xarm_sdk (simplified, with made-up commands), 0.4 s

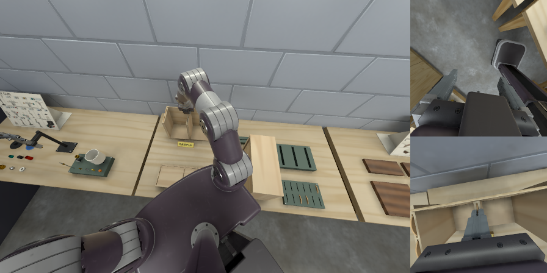R 565 -291 1011, 27 -21 -94, -63 -78 -1, 2. L 102 464 1078, 0 0 -100, 1 -100 0, 94. Base. Head -34 60. Camera -8 -34 1738, 41 -28 -87, -57 -82 0
right.set_servo_cartesian([564.8, -290.7, 1010.9, -179.6, -20.3, -39.1])
right.set_gripper_position(23)
left.set_servo_cartesian([101.9, 464.4, 1078.4, 179.9, -0.2, 0.4])
left.set_gripper_position(850)
base.move(0.0, 0.0, 0.0)
head.move(-34.4, 60.1)

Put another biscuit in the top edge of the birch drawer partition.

right.set_servo_cartesian([562.2, -291.6, 1004.0, -180.0, -19.6, -39.0])
right.set_gripper_position(5)
left.set_servo_cartesian([103.4, 463.4, 1079.0, 180.0, -0.1, 0.4])
base.move(0.1, -0.1, 0.0)
